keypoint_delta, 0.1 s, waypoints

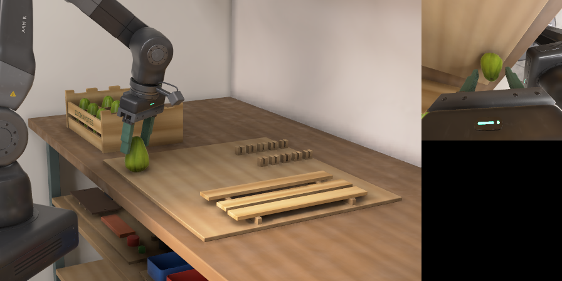R -165 433 1515, -19 97 13, -51 1 -86, 61. Camera 505, 0 27 96, 100 -1 0

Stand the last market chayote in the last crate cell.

R480496514497507476585505466
